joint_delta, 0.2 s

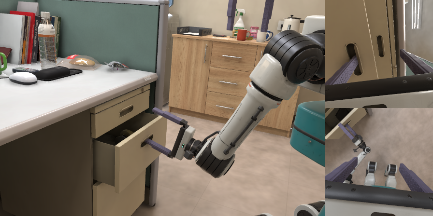R joints 129 -13 -94 43 -54 109 -119, 432 85 579, 0 0 -100, 0 -100 0, 128. L joints 17 19 -47 65 -81 -85 27, 558 371 187, 68 69 25, -18 -18 97, 128. Torso joints 115. Camera -418 703 619, 88 -34 -33, -34 -94 6

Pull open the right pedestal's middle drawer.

R500501500501500499501500 L496493494489492492510500
